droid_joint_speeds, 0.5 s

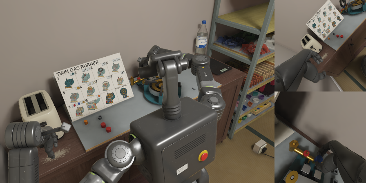R joints 106 41 -97 64 79 -56 29, 707 -303 89, 1 0 -100, 100 0 1, 20, tips 15 28 124, 24 62 125, 6 65 125, -10 43 56, -22 42 51. L joints 124 113 -55 130 118 -103 10, 216 408 258, 0 0 -100, -97 26 0, 34, tips 15 -23 124, 23 -71 126, 6 -71 126, -10 -40 66, -22 -39 60. Torso joints 185. Base. Camera -366 374 847, 71 -40 -59, -53 -85 -5

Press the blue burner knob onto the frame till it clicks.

[0.00, 0.00, 0.00, 0.00, -0.01, 0.00, 0.02, 0.74, -0.002, -0.024, 0.004, 0.001, 0.016, 0.003, 0.000, 0.017, 0.005, 0.000, 0.000, 0.000, 0.000, 0.000, 0.000, 0.00, 0.00, 0.00, 0.00, 0.00, 0.00, 0.00, 0.65, 0.000, 0.000, 0.000, 0.000, 0.000, 0.000, 0.000, 0.000, 0.000, 0.000, 0.000, 0.000, 0.000, 0.000, 0.000, 0.000, 0.000, 0.000, 0.000]
